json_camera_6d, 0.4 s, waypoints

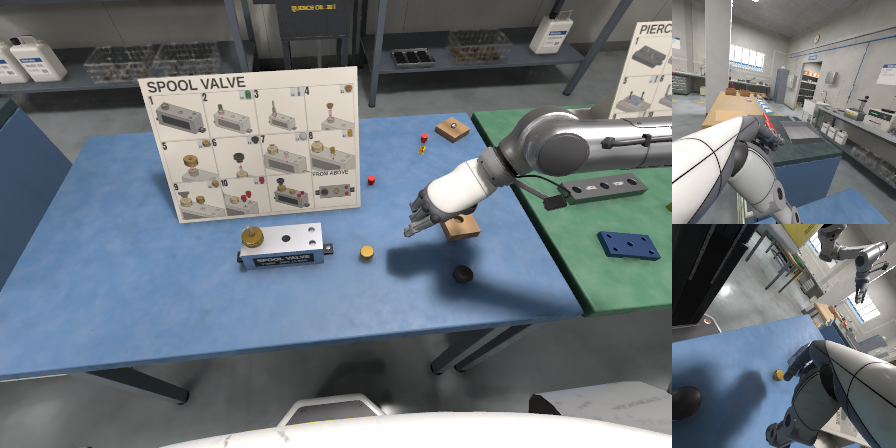R 175 3 585, -13 39 91, -92 30 -26, 43, tips 12 10 134, 16 92 135, 7 47 80, -11 43 71. L -547 -44 336, -14 -21 97, 98 8 16, 104, tips 9 10 133, 25 -112 135, 6 -113 135, -11 -113 131. Base. Head -6 54. Camera 577, 0 -59 -81
{"right": {"position": [0.175, 0.003, 0.585], "rotation": [0.375, 0.872, -0.315, -0.918, 0.301, -0.260], "gripper": 0.043, "thumb": [0.012, 0.010, 0.134], "index": [0.016, 0.092, 0.135], "middle": [0.007, 0.047, 0.080], "ring": [-0.011, 0.043, 0.071]}, "left": {"position": [-0.547, -0.044, 0.336], "rotation": [0.112, -0.973, -0.200, 0.984, 0.081, 0.159], "gripper": 0.104, "thumb": [0.009, 0.010, 0.133], "index": [0.025, -0.112, 0.135], "middle": [0.006, -0.113, 0.135], "ring": [-0.011, -0.113, 0.131]}, "base": [0.000, 0.000, 0.000], "head": [-0.100, 0.942]}

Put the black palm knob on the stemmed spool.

{"right": {"position": [0.253, 0.079, 0.581], "rotation": [0.558, 0.799, -0.225, -0.808, 0.462, -0.366], "gripper": 0.044, "thumb": [0.012, 0.010, 0.134], "index": [0.016, 0.092, 0.135], "middle": [0.007, 0.047, 0.080], "ring": [-0.011, 0.043, 0.071]}, "left": {"position": [-0.546, -0.044, 0.336], "rotation": [0.112, -0.973, -0.200, 0.984, 0.080, 0.160], "gripper": 0.104, "thumb": [0.009, 0.010, 0.133], "index": [0.025, -0.112, 0.135], "middle": [0.006, -0.113, 0.135], "ring": [-0.011, -0.113, 0.131]}, "base": [0.000, 0.000, 0.000], "head": [-0.097, 0.941]}
